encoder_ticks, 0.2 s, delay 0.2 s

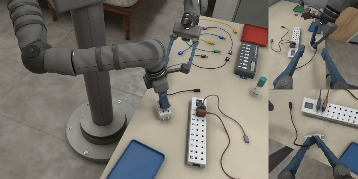R joints 64 13 -73 82 -145 97 -37, 561 55 62, 8 25 -97, 95 -32 0, 12. L joints 17 51 -26 128 -136 64 -23, 500 140 155, 50 -64 -59, -79 -62 0, 67. Camera 1015 -341 762, -59 35 -73, 50 86 0
2773,2195,1212,2985,403,3152,1633,12,2244,2624,1747,3500,499,2780,1786,67

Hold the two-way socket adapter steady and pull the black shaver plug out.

2790,2196,1175,3015,372,3139,1871,0,2249,2548,1689,3428,435,2750,1774,67
